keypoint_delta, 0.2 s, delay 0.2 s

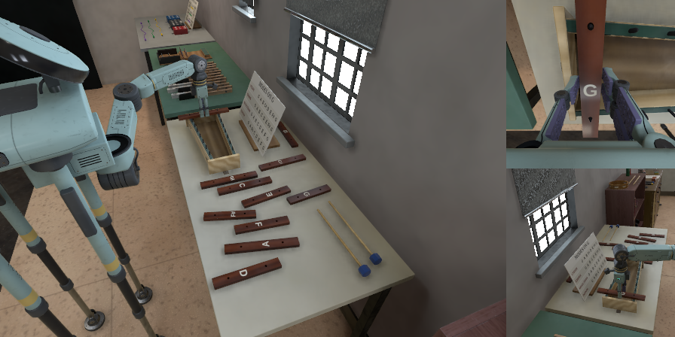R -261 729 1357, 0 100 0, 33 0 -94, 35. Base. Camera 819, -1 63 77, 100 1 0

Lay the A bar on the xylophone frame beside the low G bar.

R500497500496500510503501490
